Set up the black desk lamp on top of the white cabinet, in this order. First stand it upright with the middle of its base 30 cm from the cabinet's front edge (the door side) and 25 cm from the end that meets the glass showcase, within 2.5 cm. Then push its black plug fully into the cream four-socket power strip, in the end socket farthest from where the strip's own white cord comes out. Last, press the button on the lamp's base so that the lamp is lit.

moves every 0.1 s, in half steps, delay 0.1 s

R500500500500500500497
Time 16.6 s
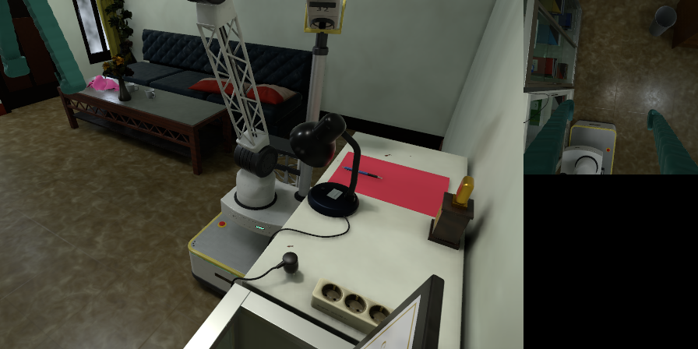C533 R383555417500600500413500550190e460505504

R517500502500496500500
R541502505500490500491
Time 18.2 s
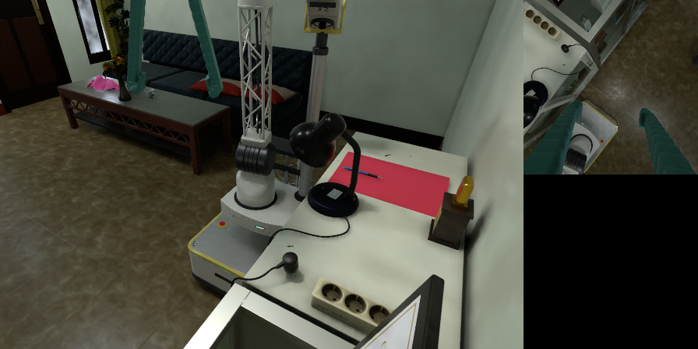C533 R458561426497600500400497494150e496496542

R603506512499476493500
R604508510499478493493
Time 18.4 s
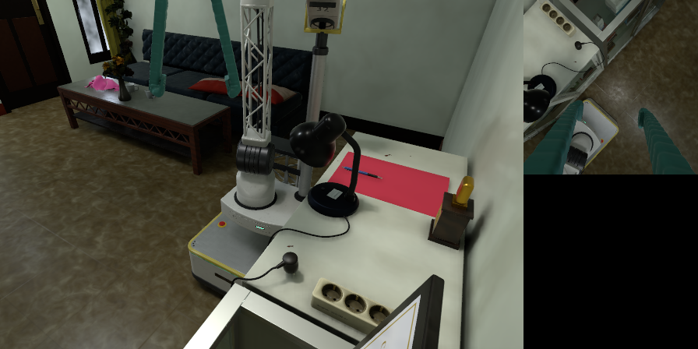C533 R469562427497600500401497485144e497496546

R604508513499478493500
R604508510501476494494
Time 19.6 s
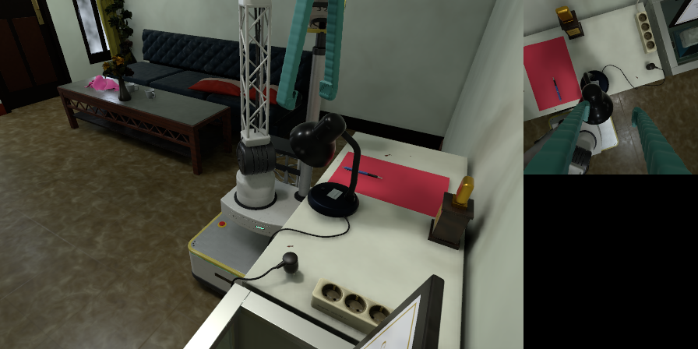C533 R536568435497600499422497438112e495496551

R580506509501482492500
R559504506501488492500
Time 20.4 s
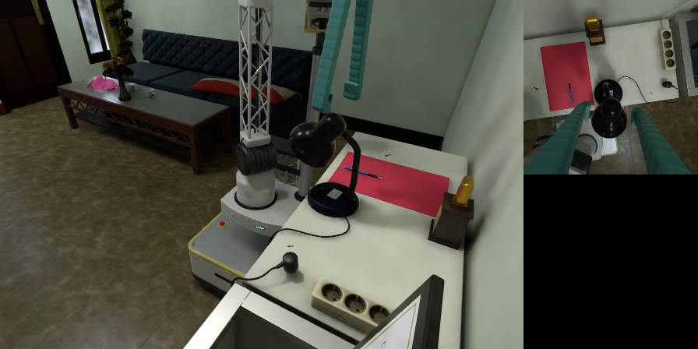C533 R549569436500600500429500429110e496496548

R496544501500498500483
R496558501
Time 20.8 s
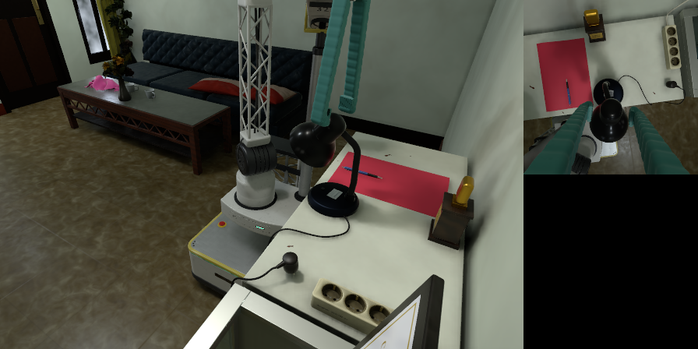C533 R549581436500600501430500429087e495496550

R498540501
R498520501497498500500
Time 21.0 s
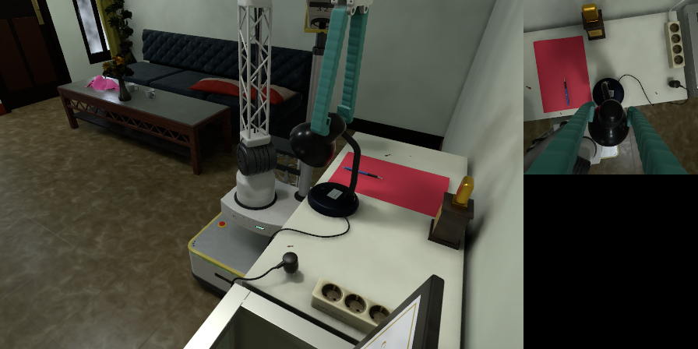C533 R549585436500600501430501429086e495496550

hold
hold
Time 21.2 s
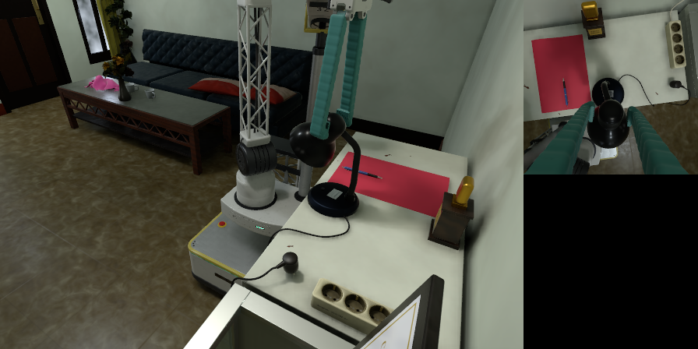C533 R549586436500600500430500428086e494496551

R500500500500500500460
R500500500500500500460
R500500500500502500460
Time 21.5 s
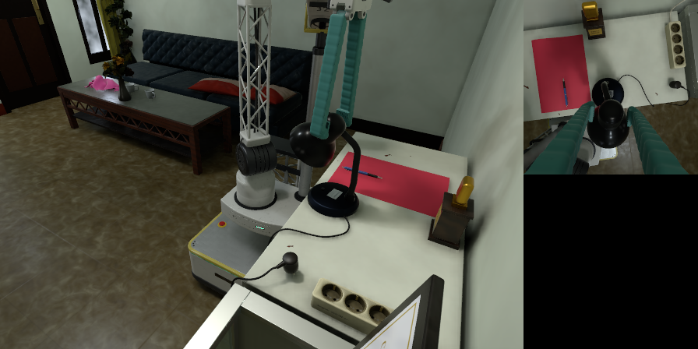C533 R549586436500600500430500428086e494496552

hold
R500500500500500500500
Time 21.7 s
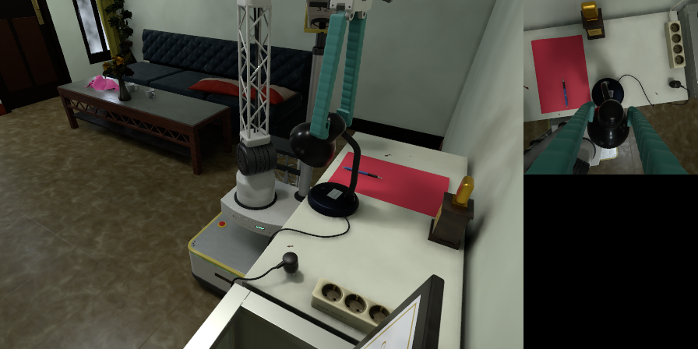C533 R549586436500600500430500429086e494496552

R500500500500498500461
hold
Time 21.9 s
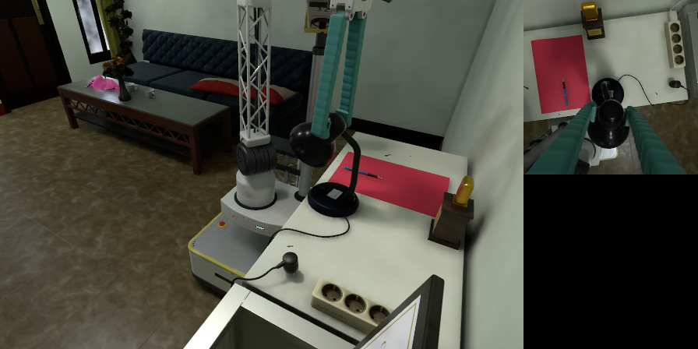C533 R549586436500600500430500429067e494496552

hold
hold
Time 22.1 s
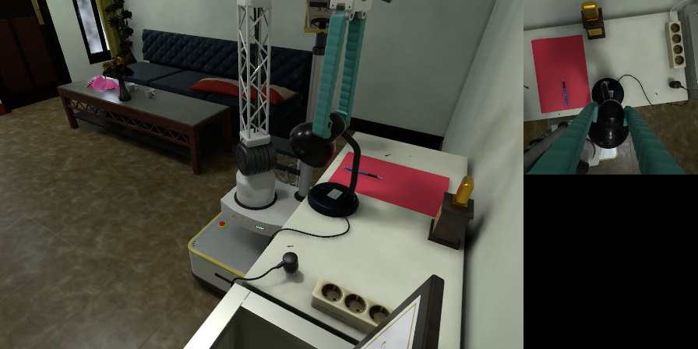C533 R549586436500600500430500428065e494496552

hold
hold
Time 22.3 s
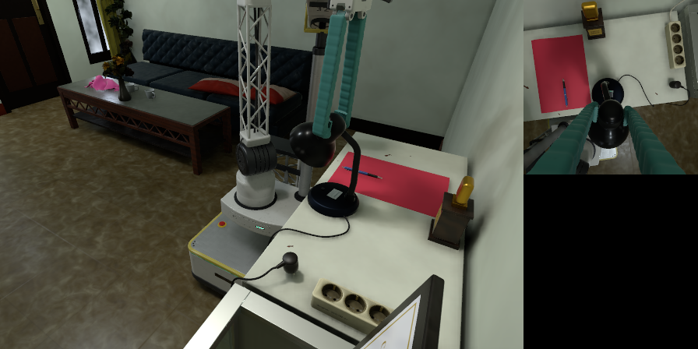C533 R548586436500600500430500428064e494496552

hold
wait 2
R503478497
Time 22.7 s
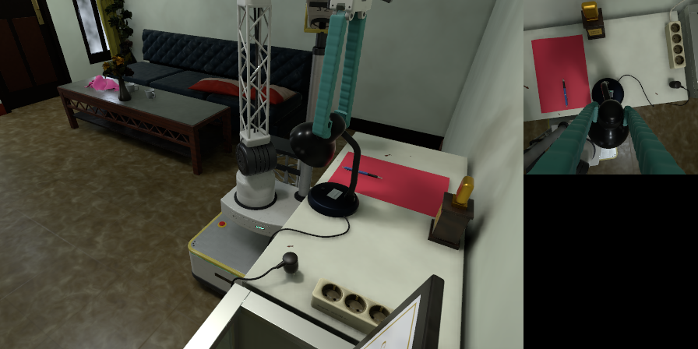C533 R548586436500600500430500428064e494496552

R507460489
R518462465500498497500
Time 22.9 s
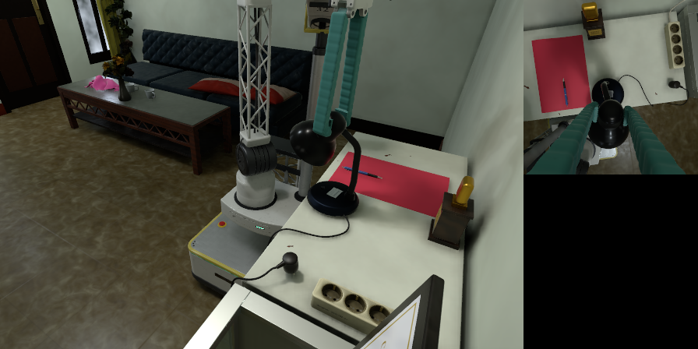C533 R549584436499600500430499428064e494496551

R527474442500496497500
R533488426499494498500
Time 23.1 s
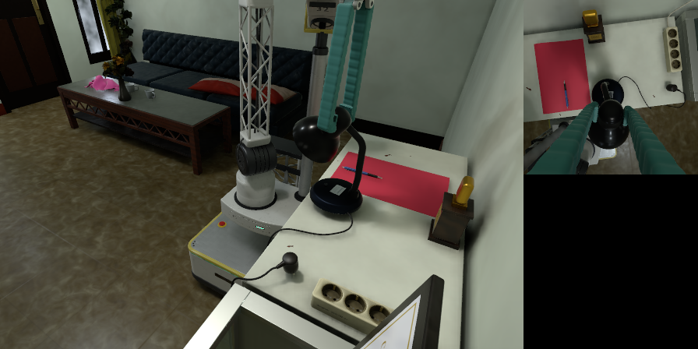C533 R552580429500600501431501427064e498496543

R534494428497494500500
R535494430499494496500
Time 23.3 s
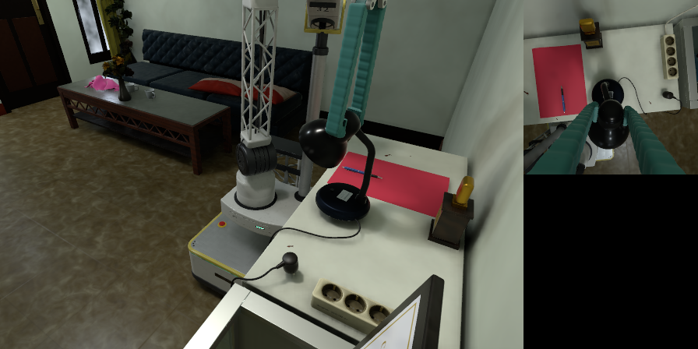C533 R555580423499600501433500426064e500496538

R535494430501494494500
R533498426499494496500
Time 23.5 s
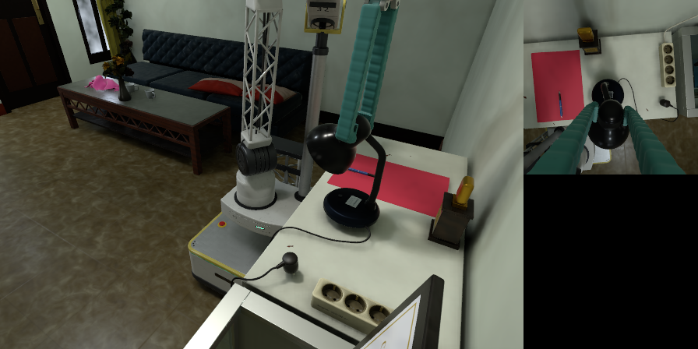C533 R559579416501600502435502424064e504497531

R533496426494494499500
R535494430496494498500
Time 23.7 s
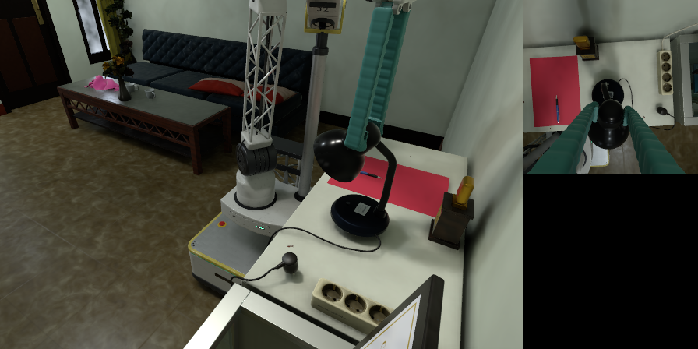C533 R563580405500600501436500423064e509499519

R538496430501494494500
R536498427501494494500
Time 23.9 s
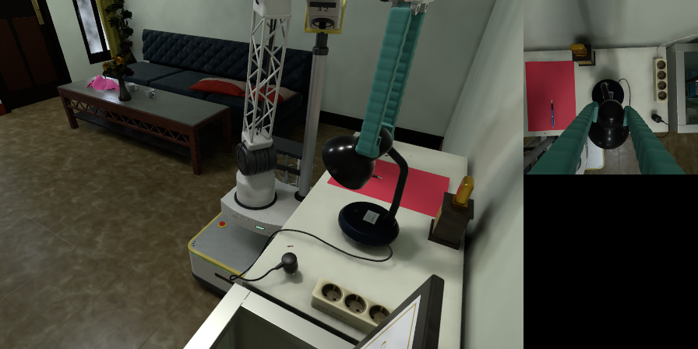C533 R567580400501600501438501422064e511499515

R532496425499494498500
R534494431
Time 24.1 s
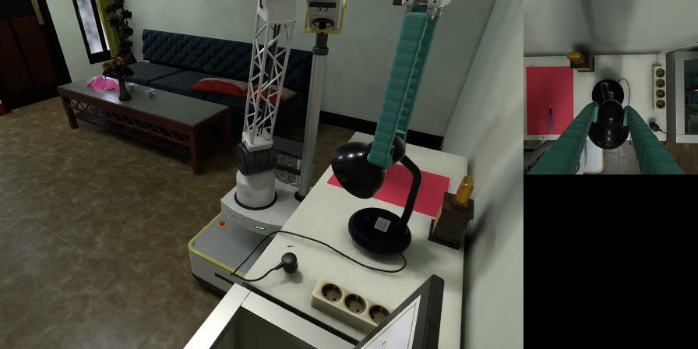C533 R570580391502600503440503420064e515502505

R534498434497494497500
R527508447
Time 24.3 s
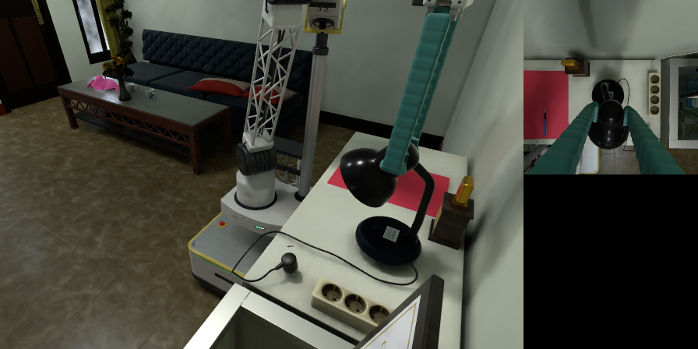C533 R574580384500600502441502419064e520504497

R515520462499498496500
R507522484
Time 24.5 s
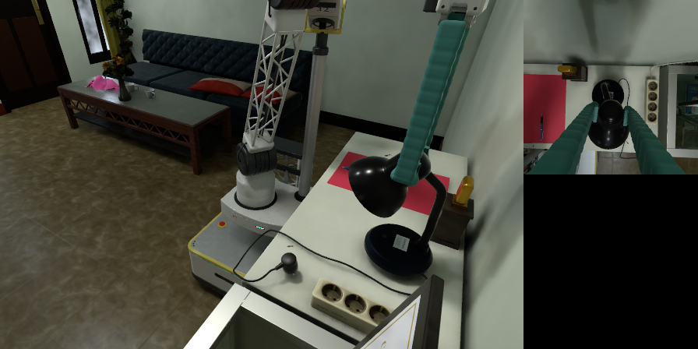C533 R577583377502600501442502418064e522507490

R503520497
R500510503
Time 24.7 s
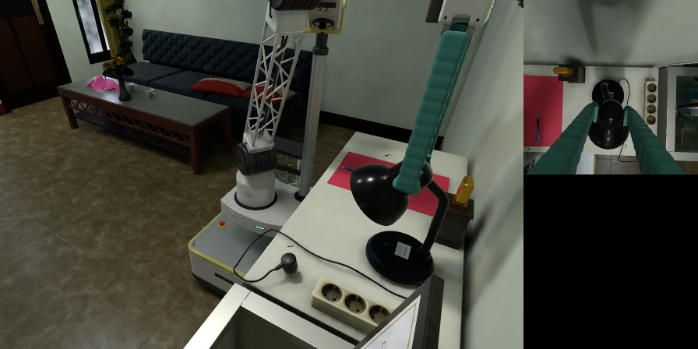C533 R578585377502600501442502418064e523507490

hold
hold
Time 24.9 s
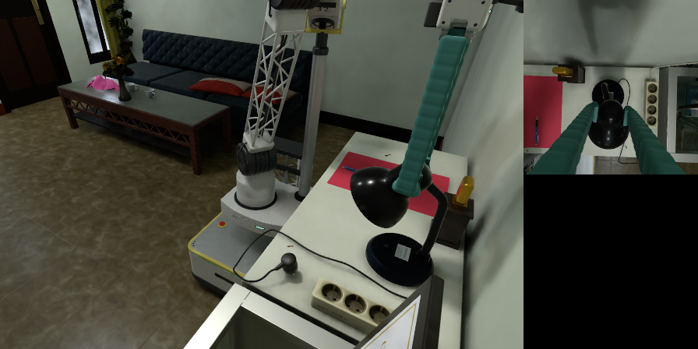C533 R578586377503600500443502418064e522507491

hold
R500500500503500500531
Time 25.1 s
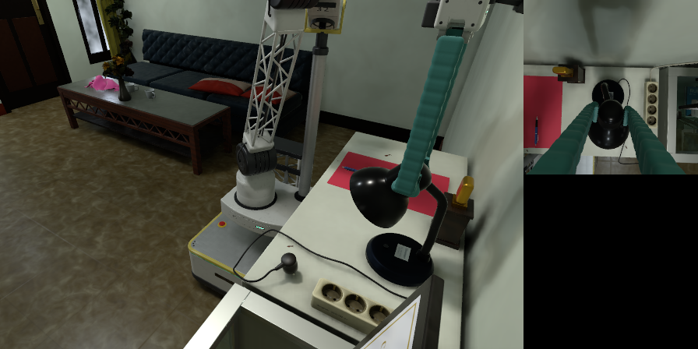C533 R577586377503600500443502418064e522507491

hold
hold
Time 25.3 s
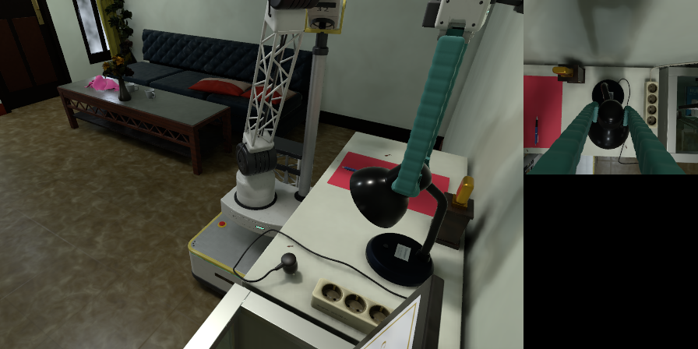C533 R577586377503600500443502418064e522507491

hold
hold
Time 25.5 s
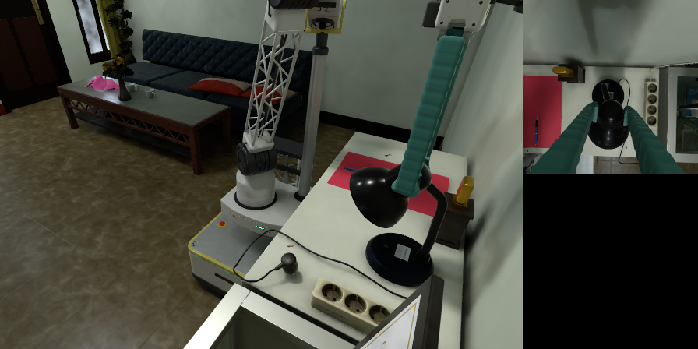C533 R578586377503600501443502418071e522507491

hold
hold
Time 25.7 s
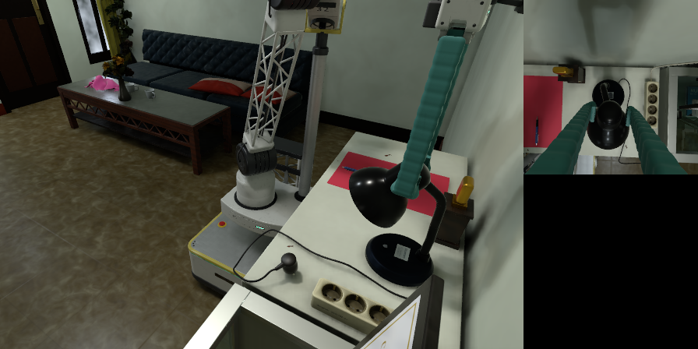C533 R578586377503600501443502418083e522507490

hold
hold
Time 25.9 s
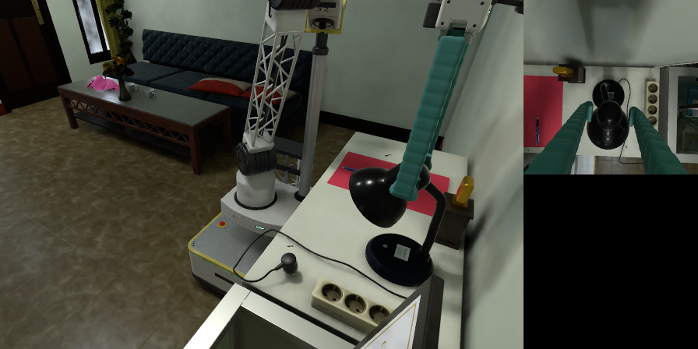C533 R578586377503600501443503418095e522507490

hold
R500476500
R496448501500498500497
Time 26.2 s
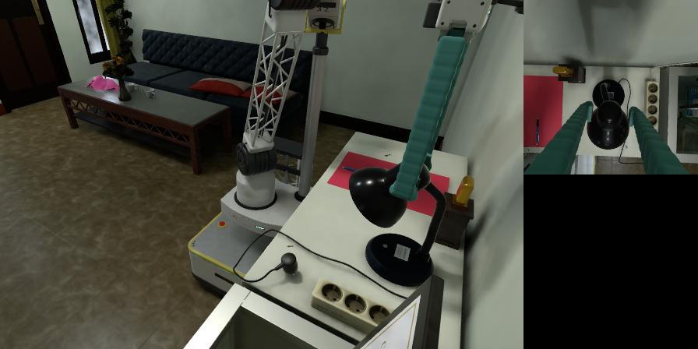C533 R577586377503600501443503418095e522507490

R483430504499492498500
R465432508500484497492
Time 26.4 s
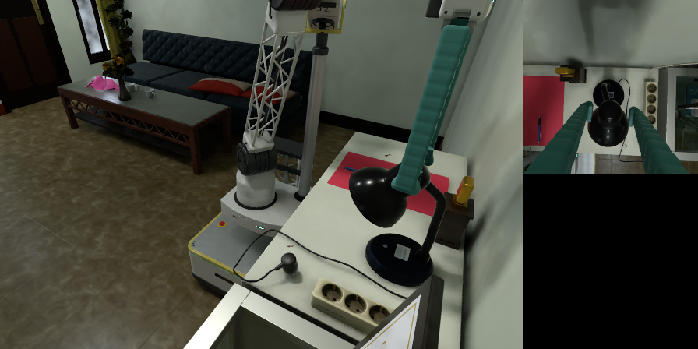C533 R577579377503600501444503417095e522507489

R445458512501474494500
R433492513501468494490
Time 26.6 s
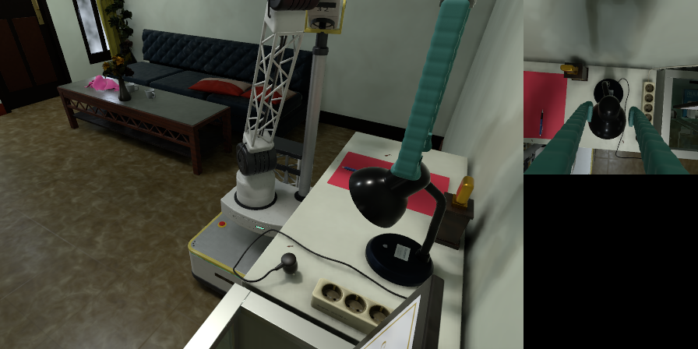C533 R574573378504600501448503415094e521507489

R426510514499466496500
R429518511499466496496
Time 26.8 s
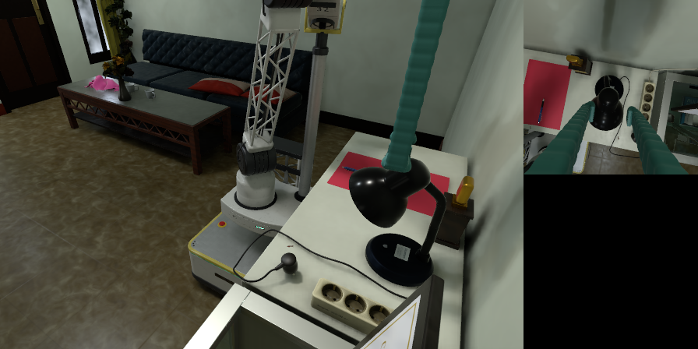C533 R565572380507600502462504408084e514505494

R430524506499466496500
R432532502499464498497
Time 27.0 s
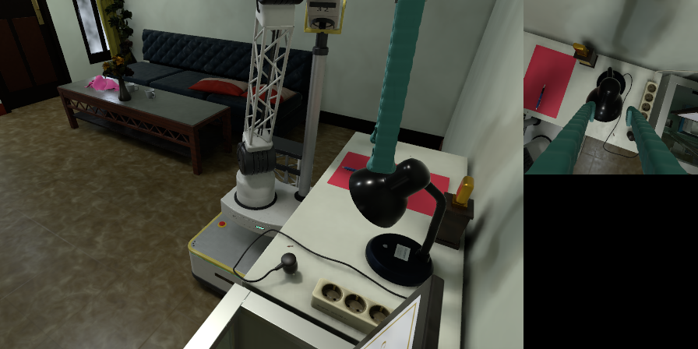C533 R557574381510600503474505404080e510503497

R434542495499464498500
R436550488497466497500
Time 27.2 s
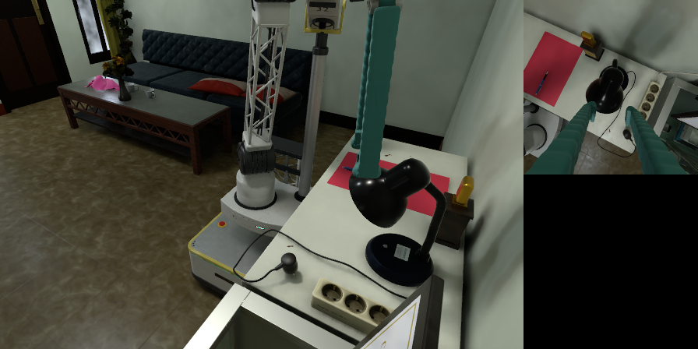C533 R551577380511599503484505401077e509503498

R438562478497466497500
R441568476497466497497
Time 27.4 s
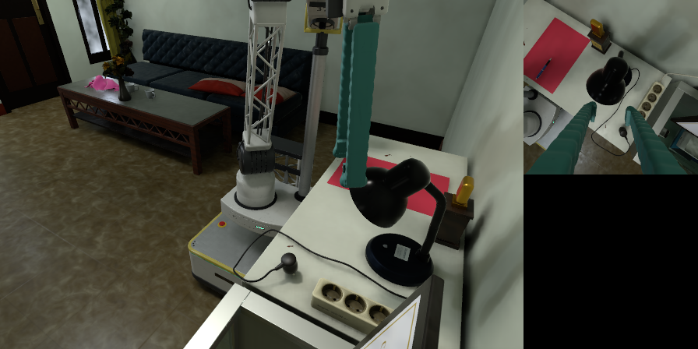C533 R543584379513599505501505400077e505503498

R442574470499466498500
R442576470497466497500
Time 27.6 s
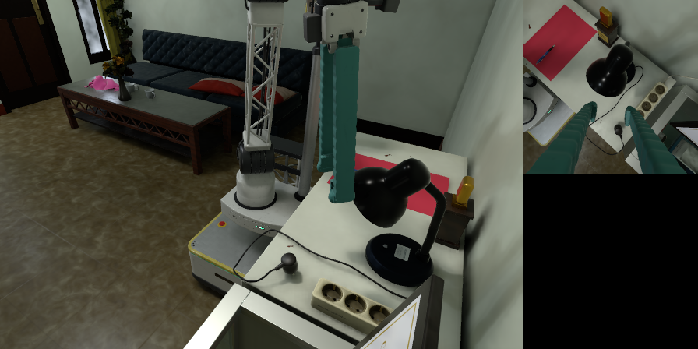C533 R536592376514599506514504401074e503504494

R445580468497466497500
R443576469496468498497
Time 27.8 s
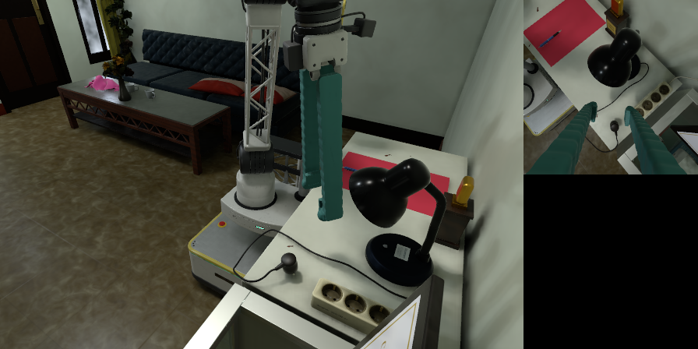C533 R532599373515599508524504403074e502504493

R446574469496468498500
R450568474496470498500
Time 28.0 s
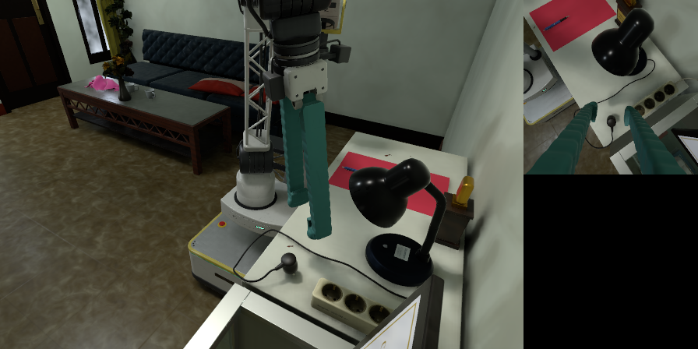C533 R525608369516598509536503407071e500506488

R461556478497478500500
R473534486497484500500
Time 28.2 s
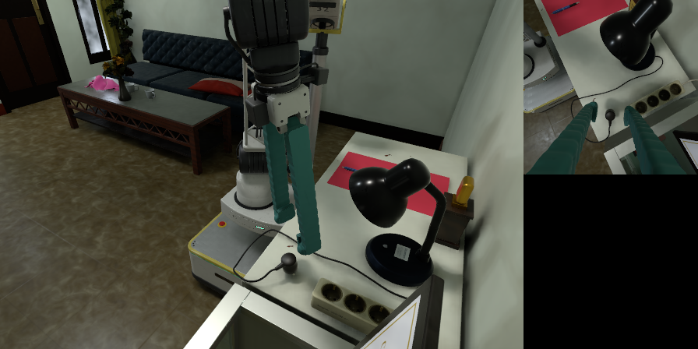C533 R519617366517598511549501413071e498508482

R485516494498492501500
R496506498
